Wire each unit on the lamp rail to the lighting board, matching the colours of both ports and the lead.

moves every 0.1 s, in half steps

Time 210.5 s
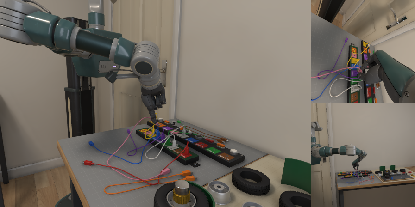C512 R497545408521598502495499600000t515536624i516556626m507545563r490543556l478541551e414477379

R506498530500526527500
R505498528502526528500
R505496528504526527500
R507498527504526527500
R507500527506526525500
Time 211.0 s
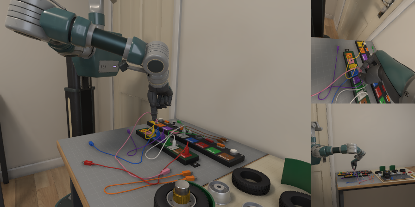C512 R498545415495600501519500598000t515536624i516556626m507545563r490543556l478541551e422474380

R507500527508526526500
R506500525508524526500
R506500525508524526500
R504502524510526525500t502509497
R504506524513526525500
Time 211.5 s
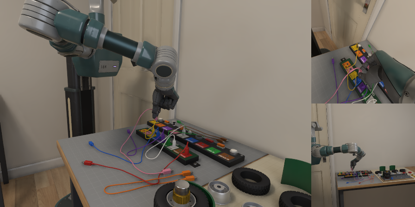C512 R499545422473595513542500591000t515536624i516556626m507545563r490543556l478541551e428473382

R503510522514526524500
R504516519513526522500
R503522515515526521500
R502524510518526522500
R502520506515522518500
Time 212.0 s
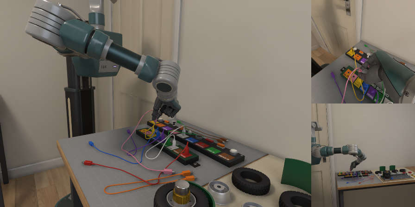C512 R499550426459584534563499578000t515536624i516557626m507545563r490543556l478541551e432479382

R500514503512518514500
R500508503507512507500
R500502503502504503500
hold
hold
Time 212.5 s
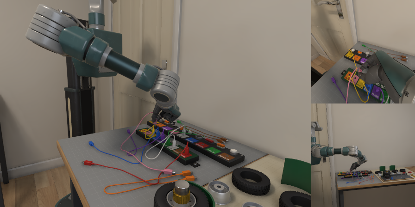C512 R499551427456579543569499572000t515536624i516557626m507545563r490543556l478541551e432481382

hold
hold
hold
hold
hold
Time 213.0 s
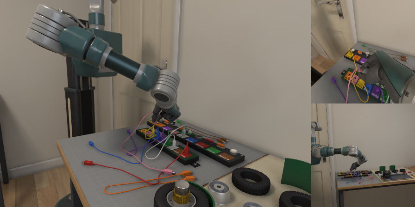C512 R499551427456579543569499572000t515536624i516557626m507545563r490543556l478541551e432481382

hold
hold
R482498505503500498500
R467496509506500498500e470500492
R470502509506502498500e475502493
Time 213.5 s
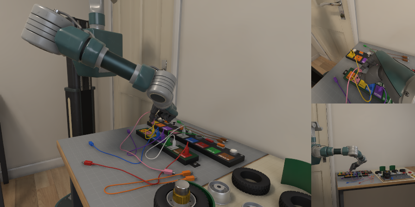C512 R496551428457578545569497572000t515536624i516557626m507545563r490543556l478541551e428481381

R483508507503502498500
R493512505502500499500
R500512503
R500518503
R500524503
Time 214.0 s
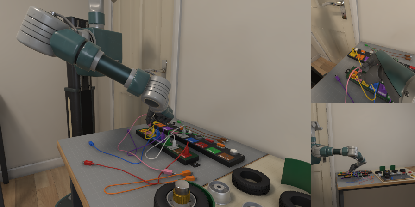C512 R494555428458578546570495572000t515536624i516557626m507545563r490543556l478541551e427483381

R500522503
R500516503
R498510504
R498504504
R497500507
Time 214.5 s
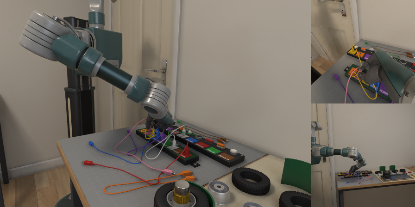C512 R494559428458578546570495572000t515536624i516557626m507545563r490543556l478541551e428485381

R497500510
R496500515
R495498518
R495498518
R495498513
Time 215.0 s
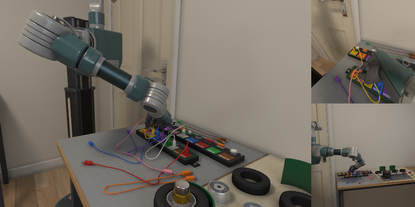C512 R493559432458578546570495572000t515536624i516557626m507545563r490543556l478541551e428485381

R500500503
R503500493
R504498488
R502498489
R501500494
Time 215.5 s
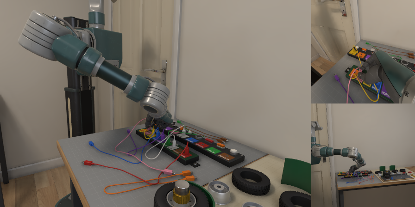C512 R493559430458578546570495572000t515536624i516557626m507545563r490543556l478541551e428485381

hold
R501502502
R500504503
R500506503
R498506504t500509497
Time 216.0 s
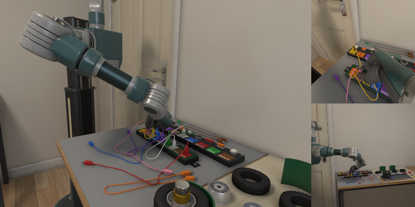C512 R494559429458578546570495572000t516536624i516557626m507545563r490543556l478541551e428485381

R497508502t500511496i502489496
R497508502t500513496i502487495
R498508501t500514495i503485494
Rt500516495i503483494l500501499
Rt501517494i503481492
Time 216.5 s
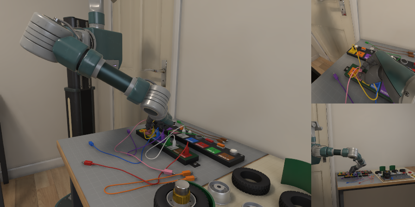C512 R494560429458578547570495572000t516537624i517556626m507545563r490543556l478542551e429486381

Rt501518494i503480492
Rm500500499
hold
Rt501521492i504477490
R497508502t503528487i506470485
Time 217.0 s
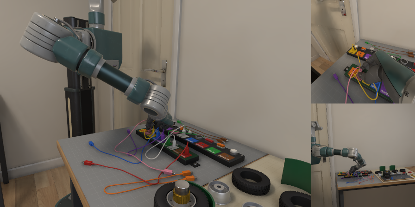C512 R494560429458578547570495572000t516537624i517556626m507545562r490543556l478542551e429486381

R497510502t503529486i506469483
R497514502i506469483
R495516503
R494518502
R494520502
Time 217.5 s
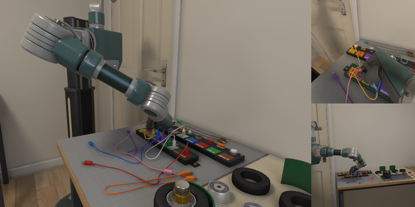C512 R494561429458578547570494571000t517538624i516556626m507545562r490543556l478542551e429487381

R494520502
R494518502
R494510502
R493504505
R493504505
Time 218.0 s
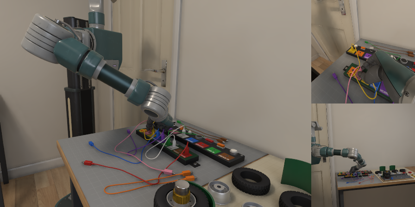C512 R494561429458578547570495572000t518538624i516556626m507545562r490543556l478542550e429487382

hold
hold
R494508502t502530485i507467482
R493512500t502531485i507466482
R491516501i507466481
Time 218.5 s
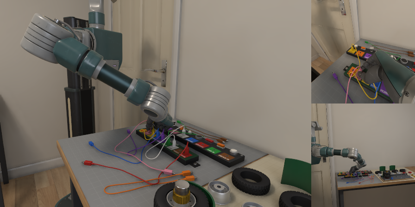C512 R494561429458578547570494572000t518538624i516556626m507545562r490543556l478542550e429487381

R490520502
R490520502
R488520501
R490520500
R493520500498498501500
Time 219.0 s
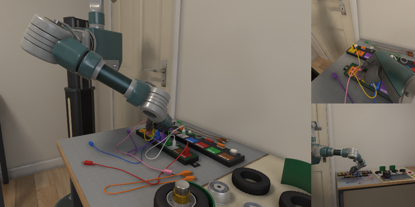C512 R494561429459578547570494571000t519539624i516557626m507545562r490543556l478542550e429487381

R494518499
R496518501
R494518502498500501500
R492516503
R492508506
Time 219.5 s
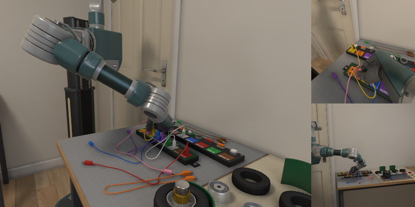C512 R494562428459578547569493572000t520539624i516557626m507545562r490543556l478542550e429487382

R492502506
R491502504
R492502503
hold
hold
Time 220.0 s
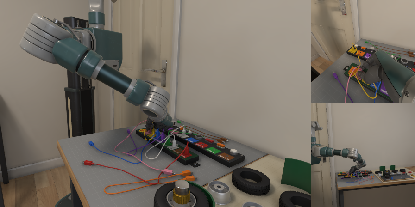C512 R494561429458578547569494572000t518539624i516557626m507545562r490543556l478542550e428487381

R500498503500500500500
hold
hold
hold
Rt501529485i507467482m500500501l500500501
R498500501t500519492i504478490m500500503r500498502l500500502
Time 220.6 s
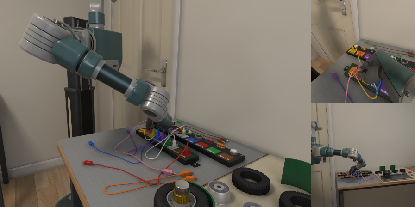C512 R494561429459578547569494572000t518539624i516557626m507545563r490543556l478542551e428487381

Rt498503498i501495497m500497506r500498506l501498504
Rt497495500i499504499m500499509l501498505
Rt497494501r500499505
Ri500504500m499501504r500500502
R498498504i500502500m499500502r500500502l500500502
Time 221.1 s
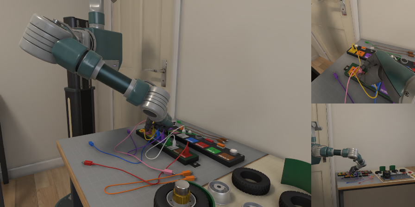C512 R493561429458578547569494572005t515533624i516561625m507544572r490540563l478540556e428487381

R496494505t500500499i500500501m500500502r500500502
R496490505t500501500r500500502l500500502
R496486505498500501500i500499500r500500502
R497484507
R497486507l501499501
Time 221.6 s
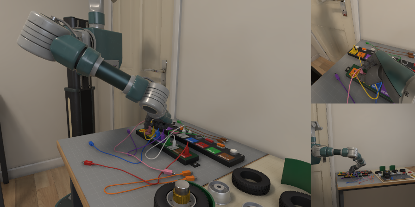C512 R493558429458578546569495572004t515533625i516561626m507544574r490540566l478540559e427485381

R498490504
hold
hold
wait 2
Rt500503500i500498500
Rt500506500i500495500
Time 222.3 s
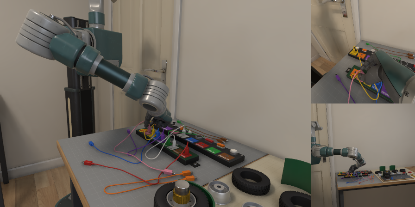C512 R493557430458578546569495572002t515534625i516559626m507544574r490540566l479539560e427484381

Rt500506500
Rt500506500i500494500
Rt500506500i501495500
R501502504t500503499i500497499
R502506503t501509497i502492497m500500498r500500498l500500499
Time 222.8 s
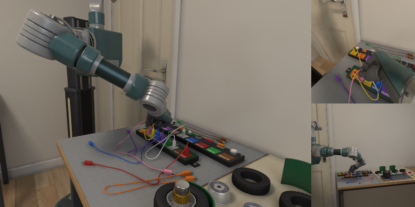C512 R493557430458578546569495572000t515540625i516555626m507544574r490540566l479539559e427484381

R501510502t501510497i502491497m500500497r500500497l500500497
R500514500t500510497i501491497m500500497r500500497
R500518500t500511497i501490497m500500497r500500497l501500497
R498520501t499511496i501488496m500500497r500500497
R497520500t499512496m500500497r500500497l501501498
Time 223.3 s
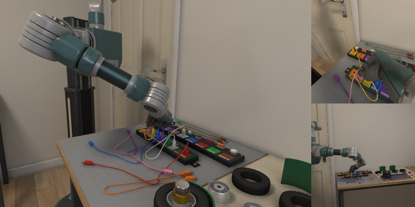C512 R494558430458578547569494572000t518542625i516555626m507544569r490540561l479539555e428485381

Rm500500497r500500497l500500498
Rm500500497l500500498
Rm500500497r500501497l500500498
hold
Rm500501497l500501499
Rr499501499l500501499
R492522496
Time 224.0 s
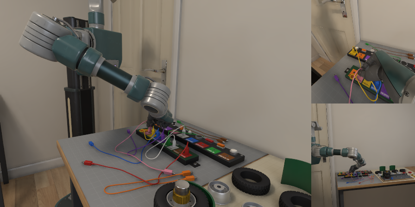C512 R494558430458578547569494572000t519542625i516555626m507545563r490541557l479540552e428486381

R488524494
R490528492i502487495r500501499l500501499
R491534494
R489536495
hold
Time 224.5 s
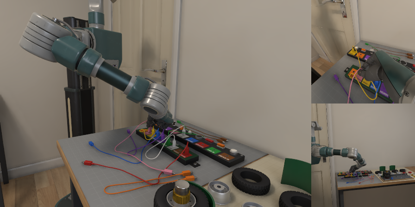C512 R494558429459578548569493572000t519542625i516555626m507545563r490542556l478542551e428486381

R489534498
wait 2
R484534499
R480534497
R482536495
hold
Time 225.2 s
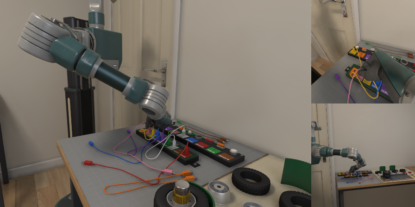C512 R493559429459578548569493572000t519543625i516555626m507545563r490542556l478542551e427487381

R489532495
hold
hold
R496514501
R500498507
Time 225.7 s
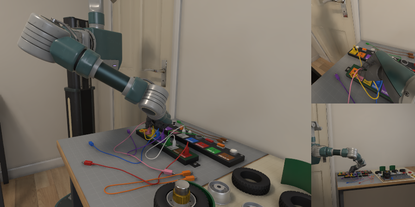C512 R493559429459578547569493572000t519542625i516555626m507545563r490542556l478542551e427486381

R500496507
hold
R501498504
hold
Rr500501500
